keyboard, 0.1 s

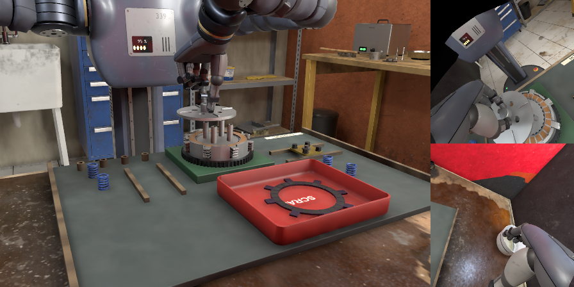R -341 -29 505, 0 100 0, 1 0 -100, 96, tips 15 -12 123, 21 106 124, 4 106 125, -13 107 122, -28 104 102. L -13 138 660, -1 100 1, 46 1 -89, 7, tips 15 -32 124, 16 -63 126, 7 -45 63, -10 -43 56, -22 -42 51. Camera 268, 1 31 95, 100 -2 0

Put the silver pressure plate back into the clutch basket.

L> d6 f4 w3 x7
